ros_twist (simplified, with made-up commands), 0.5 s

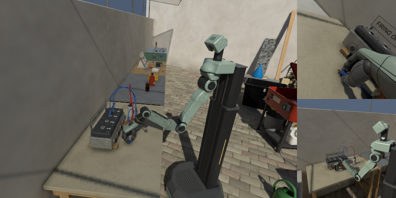R 698 22 20, 0 0 -100, 100 -4 0, 11, tips 19 39 149, 31 70 150, 8 69 151, -14 49 72. Base. Camera 887 1122 870, -26 -88 -40, -96 27 4

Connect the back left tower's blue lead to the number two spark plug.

twist: {linear: {x: 0.022, y: -0.011, z: 0.134}, angular: {x: 0.00, y: -0.11, z: 0.04}}
gripper: {position: 0.000}
thumb: {thumb_x: 0.002, thumb_y: 0.012, thumb_z: -0.005}
index: {index_x: -0.002, index_y: -0.007, index_z: -0.004}
middle: {middle_x: 0.000, middle_y: -0.007, middle_z: -0.004}
ring: {ring_x: 0.000, ring_y: 0.004, ring_z: -0.009}
cmd_vel: {linear: {x: 0.000, y: 0.000}, angular: {z: 0.000}}
